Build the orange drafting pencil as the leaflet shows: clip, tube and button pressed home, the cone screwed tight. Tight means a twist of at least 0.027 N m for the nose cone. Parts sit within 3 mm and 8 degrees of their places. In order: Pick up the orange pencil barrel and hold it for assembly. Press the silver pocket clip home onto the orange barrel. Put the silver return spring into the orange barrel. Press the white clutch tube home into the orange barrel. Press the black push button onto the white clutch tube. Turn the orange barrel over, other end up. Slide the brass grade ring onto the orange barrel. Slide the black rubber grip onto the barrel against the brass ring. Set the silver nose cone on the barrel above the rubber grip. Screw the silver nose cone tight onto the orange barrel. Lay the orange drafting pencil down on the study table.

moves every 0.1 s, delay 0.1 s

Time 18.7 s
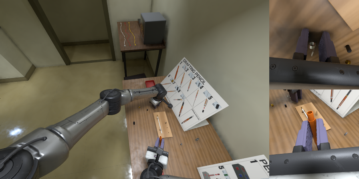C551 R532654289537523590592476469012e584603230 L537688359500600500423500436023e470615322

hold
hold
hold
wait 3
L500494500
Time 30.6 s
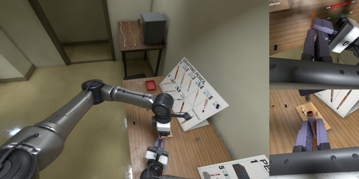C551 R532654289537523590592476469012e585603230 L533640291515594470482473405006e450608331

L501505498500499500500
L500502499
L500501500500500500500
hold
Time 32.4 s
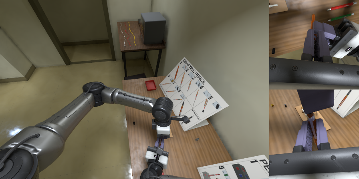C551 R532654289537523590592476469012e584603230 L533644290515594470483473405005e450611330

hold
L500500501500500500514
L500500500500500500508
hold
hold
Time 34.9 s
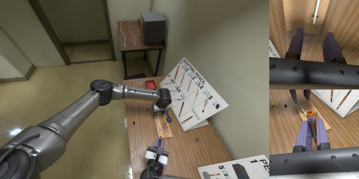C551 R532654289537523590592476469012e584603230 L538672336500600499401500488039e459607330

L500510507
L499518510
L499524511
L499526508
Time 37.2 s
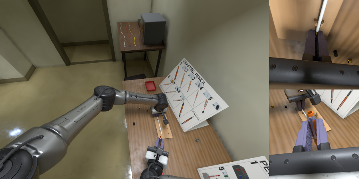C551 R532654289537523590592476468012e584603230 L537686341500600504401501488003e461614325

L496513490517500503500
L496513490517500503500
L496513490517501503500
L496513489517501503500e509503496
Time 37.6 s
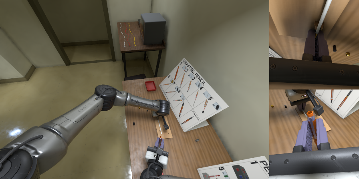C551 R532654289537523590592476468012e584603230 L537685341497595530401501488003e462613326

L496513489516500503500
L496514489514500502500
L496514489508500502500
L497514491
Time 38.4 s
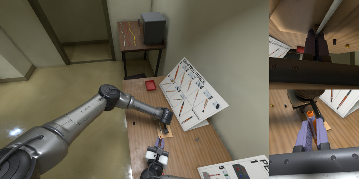C551 R532654288537523590592476469012e585603230 L538683341494585552401500488003e466612325

hold
hold
L500500500500500500514
L500500500500500500510
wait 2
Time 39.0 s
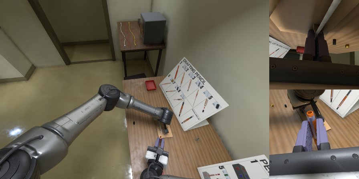C551 R532654289537523590592476469012e585603230 L537683341494585552401500488004e466611325

hold
L501496500
L501491498499500500500
L501487489494500499500
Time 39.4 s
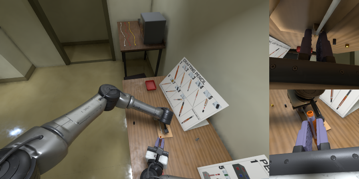C551 R532654289537523590592476469012e585603230 L538683341494585552401500488013e466611326

L502485478489500499504
L504486464483500498500
L505489453478500497500
L505490449475500498500
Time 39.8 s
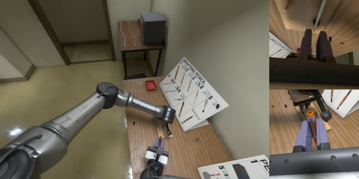C551 R532654289537523590592476469012e585603230 L539677331496593537401500488013e464609327

L505490451475500498500
L504491463481500498500
L502494478488500499500
L501497489
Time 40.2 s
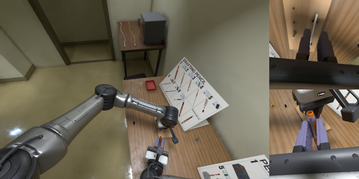C551 R532654289537523590592476469012e585603230 L541672311500600505401500488017e463612326

hold
hold
hold
hold
L499501505500500500513
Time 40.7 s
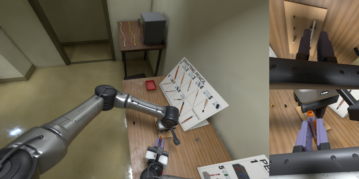C551 R532654289537523590592476469012e585603230 L541671308500600500401500488017e463612326

L499502512
L498502521
L497502528
L495503538
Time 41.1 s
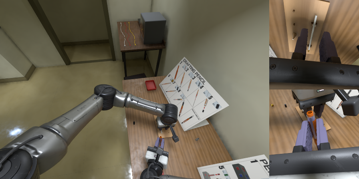C551 R532654289537523590592476469012e585603230 L541672313500600500401500488030e462612327

L495504544
L495503540e496492505
L497503532
L498502523
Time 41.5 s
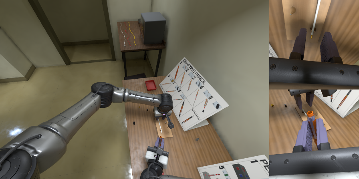C551 R532654289537523590592476469012e585603230 L539673330500600500401500488030e459609329

L498501514
L499501507
hold
hold
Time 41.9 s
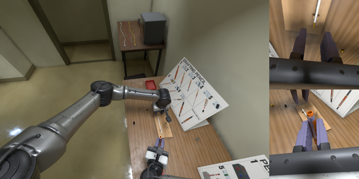C551 R532654289537523590592476469012e585603230 L538674338500600500401500488030e459608329

L500500499
L500500500500500500482
L499504504
L499508507
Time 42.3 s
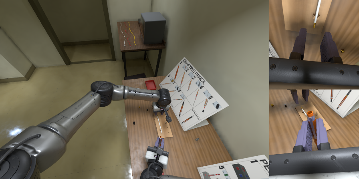C551 R532654289537523590592476469012e585603230 L538674338500600500401500488030e459608329

L499514509
L500519510
L500521508
L500519504
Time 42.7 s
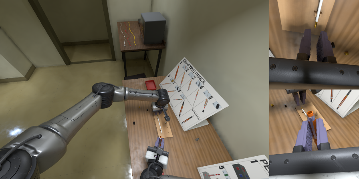C551 R532654289537523590592476469012e585603230 L537680342500600500401500488012e460611328

L500514501
L499509500
hold
hold
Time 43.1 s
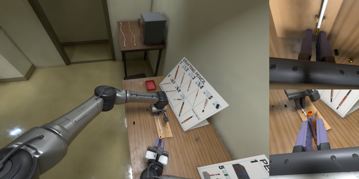C551 R532654289537523590592476469012e585603230 L537686343500600500401500488012e462613326

L500503501500500500488
hold
hold
hold
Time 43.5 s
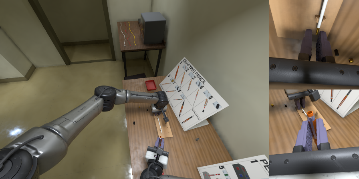C551 R532654289537523590592476469012e585603230 L537686343500600500401500488012e462613326

hold
hold
hold
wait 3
L499507497
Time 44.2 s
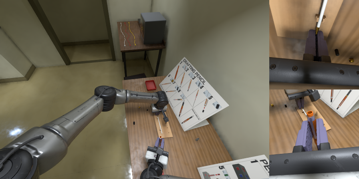C551 R532654289537523590592476469012e585603230 L537686343500600500401500488001e462613326

L497511494
L496514492502500500500
L496516490504500501500
L496516490510500501500
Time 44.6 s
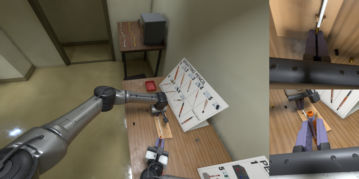C551 R532654289537523590592476468012e584603230 L537686342500600501401501488001e461614325

L496515490515500502500
L496515489517501503500
L496515489518501503500
L496515488517501503500
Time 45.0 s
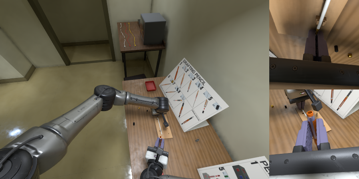C551 R532654289537523590592476468012e584603230 L537685342498597523401501488002e461613326

L496515487516500503500
L496516487516500503500
L496516486515501503500e510505493
L496517486509501502500
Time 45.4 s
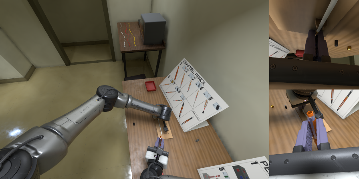C551 R532654289537523590592476468012e584603230 L537684342495588548401501487002e463613325

L496516487
L498510491
L500502495
L501501496498500501500
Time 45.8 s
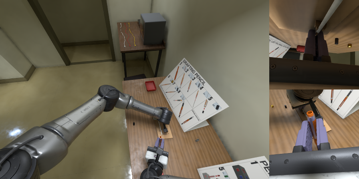C551 R532654289537523590592476469012e584603230 L537684342494585553401501488002e465613325

hold
hold
hold
L500501499500500500514
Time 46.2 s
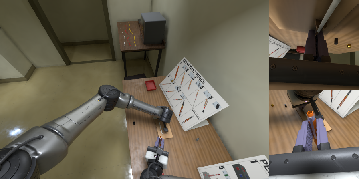C551 R532654289537523590592476469012e585603230 L538683342494585552401500488001e466612325

L500501499500500500512
hold
hold
hold
hold
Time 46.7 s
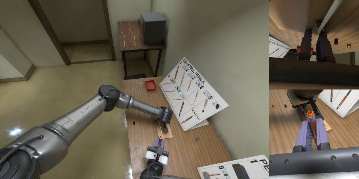C551 R532654289537523590592476469012e584603230 L538684342494585552401500488013e466612325

L500499500
L500496499
L500491498499500500500
L501487489495500499500
L503485477490500499504
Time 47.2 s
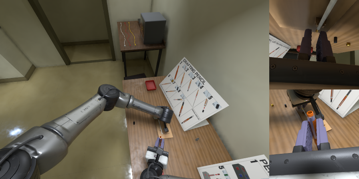C551 R532654289537523590592476469012e585603230 L538682342494586551401500488013e465611326

L505486461482500498500
L506489449476500497500
L506490445475500498500
L505490449476500498500
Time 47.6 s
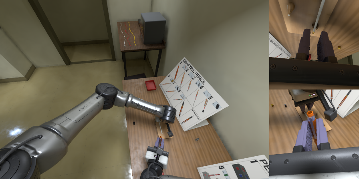C551 R532654289537523590592476469012e584603230 L540676326497596528401501488017e463611327

L504491462482500498500
L502494478489500499500
L501497489494500499500
hold
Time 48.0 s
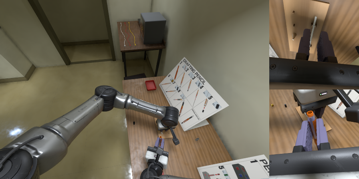C551 R532654289537523590592476469012e584603230 L541672309500600502401500488017e463613326

hold
hold
hold
L500500503500496500500
L500499506500491500522
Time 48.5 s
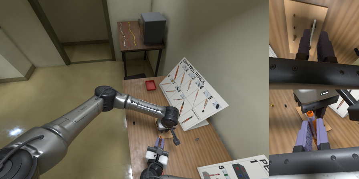C551 R532654289537523590592476469012e584603230 L541671308500600500401500487017e462614326

R499500500500499500500e502502497 L499499512500482500500
R498500499500496500500e505504493 L498499518500473500500
R495501497499491500500e509504488 L498500524500466500500
R492501496499486500500e513503484 L498501527500460500500
